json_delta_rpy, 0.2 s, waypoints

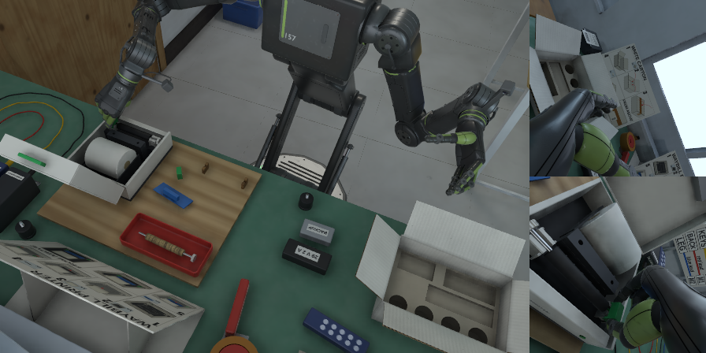R 473 -402 89, 1 -40 -92, 100 9 -2, 9, tips 13 31 123, 15 65 125, 7 45 62, -10 43 56, -22 42 51. L 348 449 310, 83 -55 1, -52 -78 35, 96, tips 15 12 123, 21 -106 124, 4 -106 125, -13 -107 122, -28 -104 102. Base. Camera 1064 370 1004, -55 -26 -79, -49 87 5

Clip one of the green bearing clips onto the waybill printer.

{"right": {"position": {"x": -0.7, "y": -0.6, "z": -1.2}, "rotation": {"roll": 0.4, "pitch": 1.1, "yaw": 0.2}, "grip": 0.00, "thumb": {"thumb_x": 6.6, "thumb_y": 38.0, "thumb_z": -18.8}, "index": {"index_x": 7.9, "index_y": -37.4, "index_z": -18.3}, "middle": {"middle_x": 0.0, "middle_y": 0.5, "middle_z": 0.3}, "ring": {"ring_x": -0.1, "ring_y": 0.2, "ring_z": -0.2}, "little": {"little_x": 0.4, "little_y": 0.0, "little_z": -0.1}}, "left": {"position": {"x": 2.3, "y": -1.6, "z": 0.3}, "rotation": {"roll": 0.1, "pitch": 0.1, "yaw": 0.0}}, "base": {"forward": 0.1, "left": -0.1, "turn_left": 0.0}}
